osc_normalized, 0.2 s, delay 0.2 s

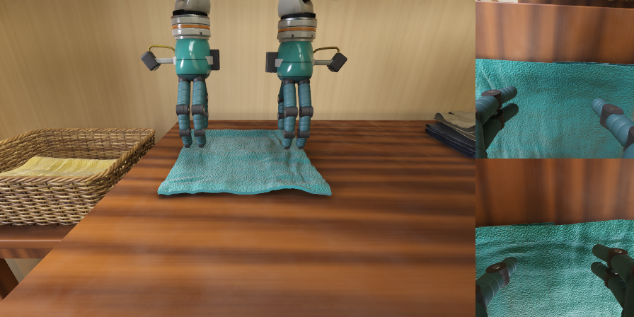R 589 -93 837, 0 -1 -100, -100 -1 0, 88, tips 0 -53 146, 12 52 147, -12 52 147. L 587 72 841, 0 -1 -100, 100 -1 0, 88, tips 0 53 146, 12 -52 147, -12 -52 147. Base. Head 0 24. Camera 190 0 957, 91 0 -41, 0 -100 0

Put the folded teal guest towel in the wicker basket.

[-0.004, 0.000, -0.067, -0.008, -0.007, 0.000, -0.39, 0.000, 0.000, 0.000, 0.000, 0.000, 0.000, 0.000, 0.000, 0.000, -0.005, -0.001, -0.069, 0.000, 0.000, 0.000, -0.40, 0.000, 0.000, 0.000, 0.000, 0.000, 0.000, 0.000, 0.000, 0.000, 0.000, 0.000, 0.000, 0.000, 0.000]
